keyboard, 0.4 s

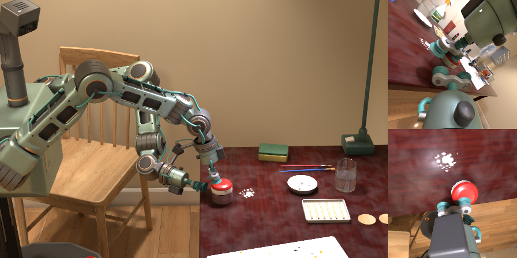R 38 1038 1650, 24 97 -10, 15 -14 -98, 0. L -2 1054 1631, 86 8 -51, -38 -55 -74, 40. Camera 1094, -1 46 89, 100 3 0

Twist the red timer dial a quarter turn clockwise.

L> d15 f8 s9 k1 l2 x40
